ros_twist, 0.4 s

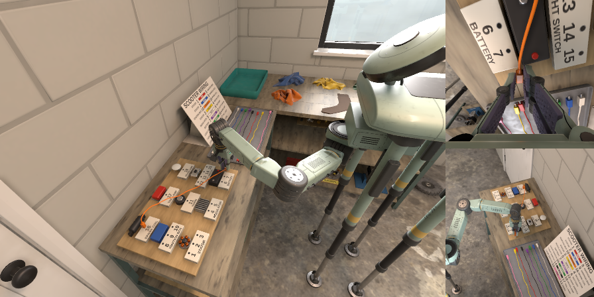R 708 104 61, -5 -10 -99, 96 -29 -2, 12. Base. Camera 439 809 812, 28 -71 -64, -94 -33 -5

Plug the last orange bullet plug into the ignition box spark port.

twist: {linear: {x: 0.022, y: 0.104, z: 0.148}, angular: {x: 0.23, y: -0.32, z: -0.39}}
gripper: {position: 0.007}
cmd_vel: {linear: {x: 0.000, y: 0.000}, angular: {z: 0.003}}
